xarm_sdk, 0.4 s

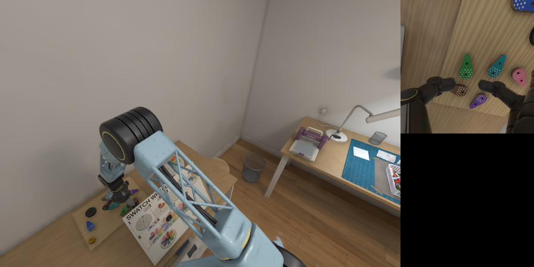R 565 528 858, 5 7 -100, 56 83 9, 42, tips 0 -34 158, 30 125 157, 0 31 160, -30 124 157. Base. Camera 24 188 1757, 77 -15 -63, -19 -98 0
arm.set_servo_cartesian([564.8, 528.4, 857.8, 175.1, -0.1, 146.1])
arm.set_gripper_position(234)
arm.move_thumb(0.0, -33.9, 158.1)
arm.move_index(30.3, 124.6, 156.8)
arm.move_middle(0.0, 31.2, 160.0)
arm.move_ring(-30.3, 124.3, 157.0)
base.move(0.0, 0.0, 0.0)

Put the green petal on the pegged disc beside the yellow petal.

arm.set_servo_cartesian([562.7, 530.6, 842.3, 175.0, -0.3, 146.1])
arm.set_gripper_position(232)
arm.move_thumb(0.0, -33.0, 157.3)
arm.move_index(30.3, 123.9, 157.0)
arm.move_middle(0.0, 30.7, 159.9)
arm.move_ring(-30.3, 124.6, 156.7)
